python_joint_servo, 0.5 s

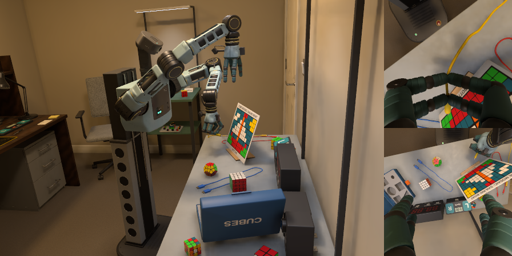R joints 133 -5 -116 29 -44 115 124, 510 -54 450, 0 0 -100, 0 100 0, 112, tips 19 -66 131, 19 66 131, -19 66 131, -19 -66 131. L joints 113 42 -118 131 -87 70 150, 346 119 100, 3 0 -100, 41 91 1, 0, tips 19 5 109, 19 -7 108, -19 -7 108, -19 7 108. Torso joints 641. Base. Camera 854 -1410 701, -36 88 -32, 93 35 -8
right.servo_j([2.330, -0.079, -2.019, 0.515, -0.769, 2.003, 2.168])
right.gripper.move(0.112)
right.move_thumb(0.019, -0.066, 0.131)
right.move_index(0.019, 0.066, 0.131)
right.move_middle(-0.019, 0.066, 0.131)
right.move_ring(-0.019, -0.066, 0.131)
left.servo_j([1.970, 0.737, -2.057, 2.285, -1.510, 1.218, 2.624])
left.gripper.move(0.000)
left.move_thumb(0.019, 0.005, 0.109)
left.move_index(0.019, -0.007, 0.108)
left.move_middle(-0.019, -0.007, 0.108)
left.move_ring(-0.019, 0.007, 0.108)
torso.move(0.641)
base.move(0.000, 0.000, 0.000)

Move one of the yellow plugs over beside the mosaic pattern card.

right.servo_j([2.332, -0.074, -2.018, 0.526, -0.768, 1.998, 2.173])
left.servo_j([1.860, 0.579, -2.112, 2.183, -1.656, 1.101, 2.792])
left.move_thumb(0.019, -0.003, 0.102)
left.move_index(0.019, 0.006, 0.098)
left.move_middle(-0.019, 0.004, 0.099)
left.move_ring(-0.019, -0.004, 0.098)
